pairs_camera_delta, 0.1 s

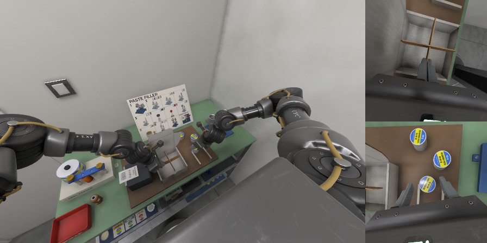R 83 138 746, -32 39 86, 71 -50 49, 66. L -110 229 656, 37 50 79, 49 62 -62, 1. Base. Camera 710, 0 -71 -71

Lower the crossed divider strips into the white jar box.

R: position x=+0 y=+1 z=+1 | L: position x=-3 y=+15 z=+17 rotation rx=+0.1 ry=+0.5 rz=+0.5 grip=-1 | base forward=+0 left=+0 turn_left=+0.0
